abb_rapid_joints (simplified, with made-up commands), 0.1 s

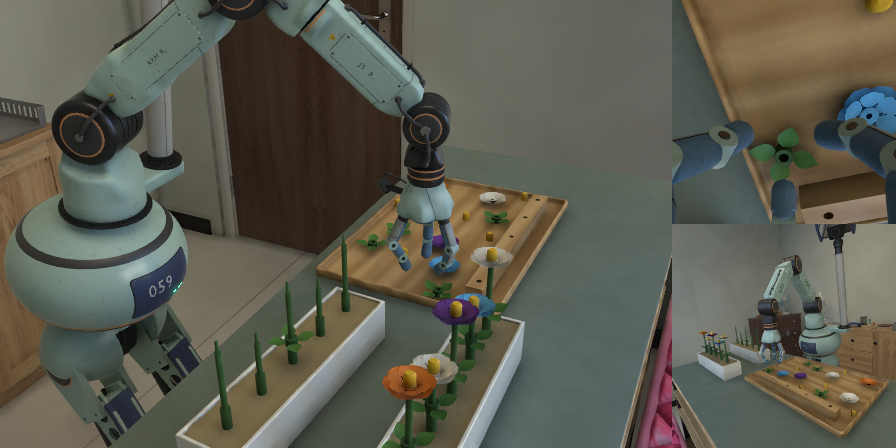R joints -17 37 89 -3 46 -26, 517 160 64, 0 0 -100, 71 70 0, 46, tips 0 -31 146, 27 16 147, -26 15 146. Torso joints 274. Base. Camera 911 -841 699, -43 77 -46, 88 48 -3
MoveAbsJ [-16.7,37.1,89.2,-3.2,45.9,-25.7], v10, fine, tool0;
g_MoveTo 46.0;
Set_thumb [0.0,-31.3,146.5];
Set_index [27.1,15.6,146.7];
Set_middle [-26.5,15.1,146.4];
Set_torso [273.7];
Set_base [0.0,0.0,0.0];

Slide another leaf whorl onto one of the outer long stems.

MoveAbsJ [-16.5,39.3,89.1,-3.3,43.9,-25.3], v150, fine, tool0;
Set_thumb [0.0,-31.4,146.4];
Set_index [26.9,15.7,146.9];
Set_middle [-25.6,15.1,145.8];
Set_base [-0.1,0.1,0.0];
